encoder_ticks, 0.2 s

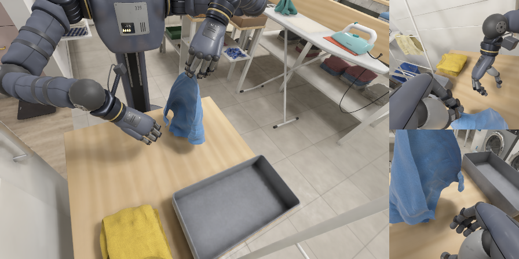R joints 63 36 -56 90 88 -75 8, 541 -86 909, -37 20 -91, 69 71 -12, 42, tips 15 18 124, 21 76 125, 4 75 125, -12 76 121, -28 78 109. L joints 104 36 -80 93 101 -70 24, 543 54 1102, -16 -14 -98, -76 64 4, 0, tips 13 -43 124, 22 -47 125, 8 -51 126, -13 -47 122, -27 -48 109. Torso joints 626. Base. Camera 929 -160 1389, -52 36 -77, 44 89 12
2767,2458,1413,3073,3050,1191,2144,42,15,18,124,21,76,125,4,75,125,-12,76,121,-28,78,109,3234,2460,1132,3108,3193,1247,2321,0,13,-43,124,22,-47,125,8,-51,126,-13,-47,122,-27,-48,109,626,0,0,2048

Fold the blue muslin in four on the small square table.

2763,2418,1396,3073,3017,1208,2178,42,15,18,124,21,76,125,4,75,125,-12,76,121,-28,78,109,3234,2460,1132,3108,3193,1247,2322,0,21,-84,100,18,-25,112,5,-38,119,-13,-47,122,-27,-49,109,626,0,0,2048
